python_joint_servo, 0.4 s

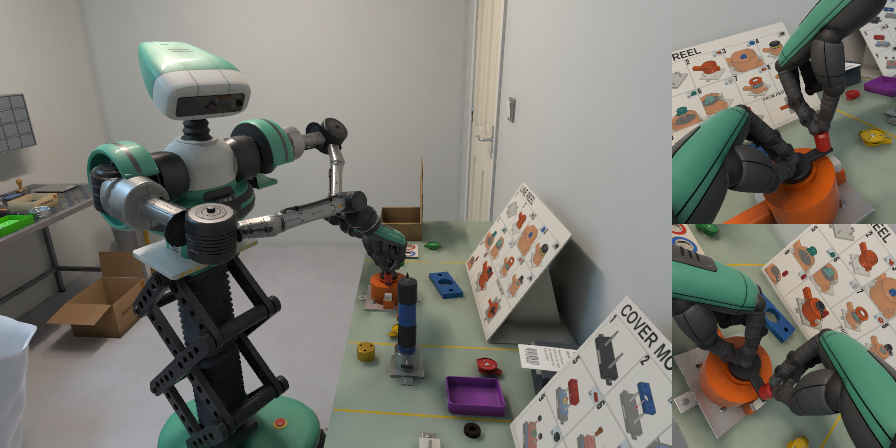R joints 86 1 -89 81 65 -54 24, 458 221 119, -1 1 -100, 50 87 0, 0, tips 15 44 124, 24 52 125, 6 53 125, -10 41 60, -21 41 55. L joints 52 96 -88 141 -27 -46 134, 419 267 93, 49 -29 -82, -86 -32 -40, 0, tips 15 -44 124, 23 -50 126, 7 -50 125, -10 -41 60, -22 -41 55. Torso joints 241. Base. Camera 1037 -684 621, -60 73 -33, 78 62 -5
right.servo_j([1.505, 0.016, -1.548, 1.407, 1.138, -0.947, 0.427])
right.gripper.move(0.000)
right.move_thumb(0.015, 0.044, 0.124)
right.move_index(0.024, 0.052, 0.125)
right.move_middle(0.006, 0.053, 0.125)
right.move_ring(-0.010, 0.041, 0.060)
right.move_little(-0.021, 0.041, 0.055)
left.servo_j([0.912, 1.673, -1.540, 2.457, -0.468, -0.802, 2.342])
left.gripper.move(0.000)
left.move_thumb(0.015, -0.044, 0.124)
left.move_index(0.023, -0.050, 0.126)
left.move_middle(0.007, -0.050, 0.125)
left.move_ring(-0.010, -0.041, 0.060)
left.move_little(-0.022, -0.041, 0.055)
torso.move(0.241)
base.move(0.000, 0.000, 0.000)

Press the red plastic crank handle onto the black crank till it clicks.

right.servo_j([1.492, 0.009, -1.555, 1.391, 1.130, -0.935, 0.421])
right.move_thumb(0.015, 0.047, 0.123)
right.move_index(0.023, 0.048, 0.124)
right.move_middle(0.006, 0.051, 0.124)
right.move_ring(-0.010, 0.042, 0.060)
left.servo_j([0.904, 1.655, -1.549, 2.434, -0.489, -0.801, 2.358])
left.move_thumb(0.017, -0.060, 0.117)
left.move_index(0.021, -0.040, 0.121)
left.move_middle(0.005, -0.040, 0.120)
left.move_ring(-0.010, -0.042, 0.058)
left.move_little(-0.022, -0.041, 0.052)
